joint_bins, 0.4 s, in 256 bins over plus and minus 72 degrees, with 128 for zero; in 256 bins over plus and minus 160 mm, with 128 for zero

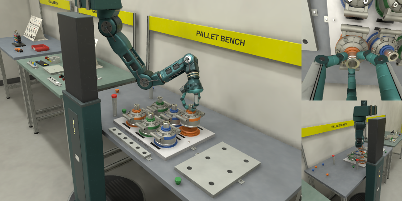R joints 54 30 97 -35 -103 -134, 303 -411 145, 0 0 -100, 43 90 0, 24, tips 0 -19 152, 19 11 152, -17 10 152. Torso joints 762. Base. Camera -703 -1253 764, 59 69 -41, 77 -64 2

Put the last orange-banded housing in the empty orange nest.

128 125 124 129 134 132 16 128 128 128 128 128 128 128 128 128 128 128 128 128
